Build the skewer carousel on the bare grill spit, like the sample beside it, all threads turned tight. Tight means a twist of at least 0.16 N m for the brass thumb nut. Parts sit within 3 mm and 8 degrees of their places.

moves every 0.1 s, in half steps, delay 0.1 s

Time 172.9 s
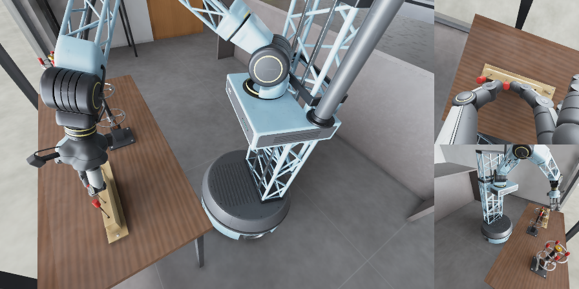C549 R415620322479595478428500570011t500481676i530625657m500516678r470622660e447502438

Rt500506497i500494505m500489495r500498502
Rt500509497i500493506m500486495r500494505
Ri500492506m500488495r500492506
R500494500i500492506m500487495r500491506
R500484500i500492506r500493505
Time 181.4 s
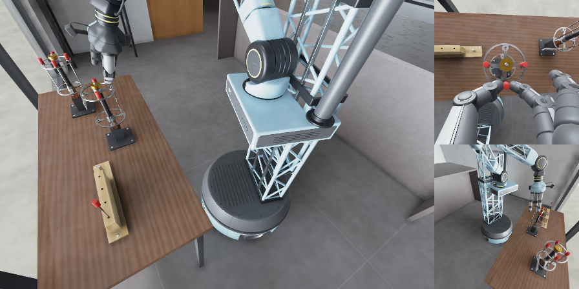C549 R407590412467594495459490591009t500482675i530595676m500514678r470595676e501490499

R500516500
R500512500
hold
hold
hold
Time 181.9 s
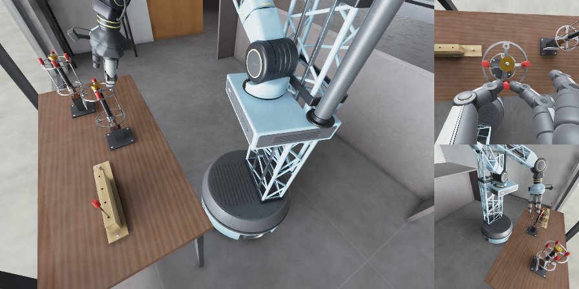C549 R407593412467594495459490591009t500482675i530595676m500514678r470595676e500490499

R498506502498500500500
R497512503
R497516505498500500500
R499516504498500500500
hold
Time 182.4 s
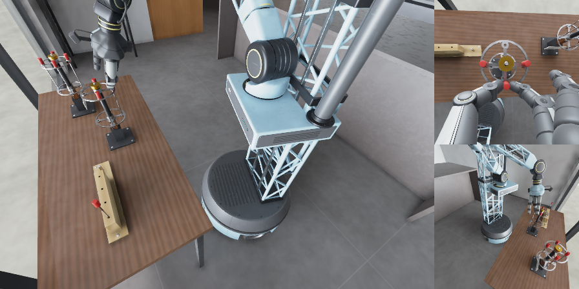C549 R406595413468594494459492591009t500482675i530595676m500514678r470595676e499492500

hold
hold
R500500500
hold
Rt500504499m500493498
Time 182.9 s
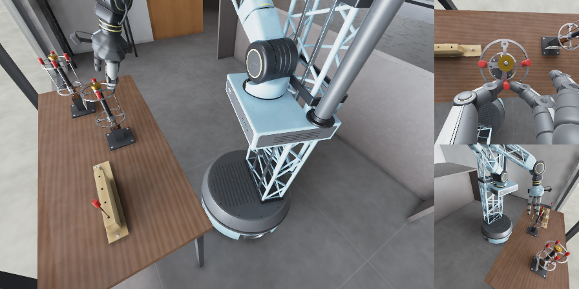C549 R406596413468594494459492591009t500482675i530595676m500514678r470595676e499492500

R500498500t500499500m500499500
Rm500501500
hold
Rt500499500m500501500
hold
Rt500495500i500502499m500505500r500502499
Rt500493500i500515492m500507499r500515492
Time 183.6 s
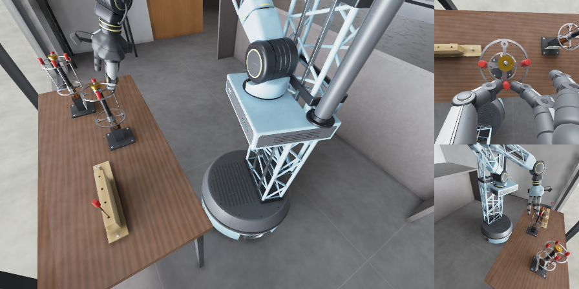C549 R406596413468594494459492591013t500480675i530595676m500517679r470595676e499492500

Rt500495500i500517491r500517491
Ri500519488m500503500r500516490
Ri500515489r500515489
R500496500t500497500i500512490m500502500r500513490
R502480500t500497501i500508493
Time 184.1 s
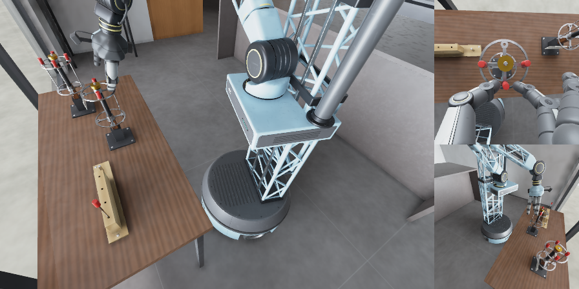C549 R406596413468594494459492591025t500475675i530618662m500523678r470617663e499492500

R506462499r500505496
R514448483t500500501
R521446460500498498500t500501500i500501499
R524460425498496498500
R527476402498496498500
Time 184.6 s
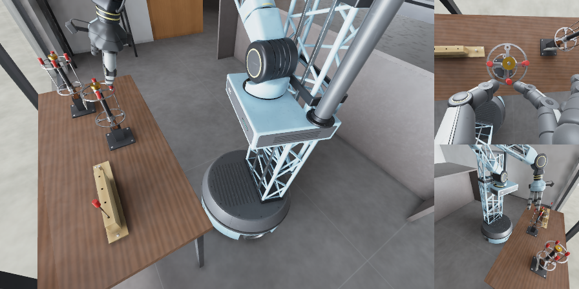C549 R409586409468594493458492591028t500473676i530624657m500525678r470624657e502489499

R526490389498494500500
R524498387498492500500e453474435
R524504389498492498500
R522508388498492498500
R520512386497490497500
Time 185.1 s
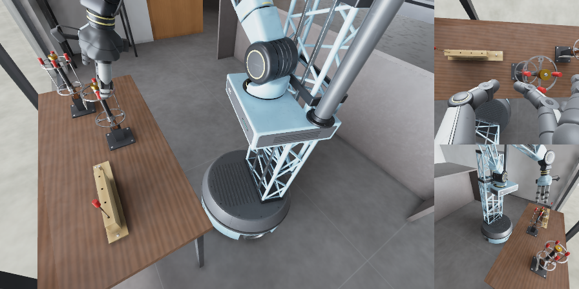C549 R416584380470595491453494588028t500473676i530624657m500525678r470624657e489482480

R518516387496490499500
R516520387496490499500
R516522387496490499500
R516524389497490497500
R515526391497488497500
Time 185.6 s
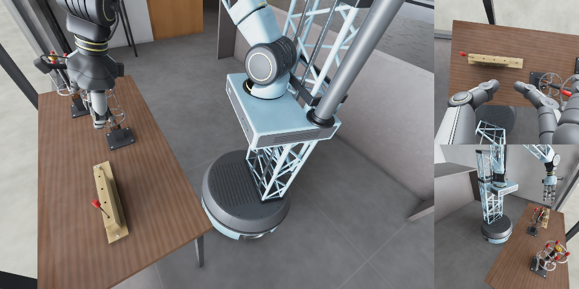C549 R420588354472595487446496584028t500473676i530624657m500525678r470624657e476482465

R514528388498488500500
R511532390498488500500
R511536392496490499500
R510542398497490497500
R506556415496492499500
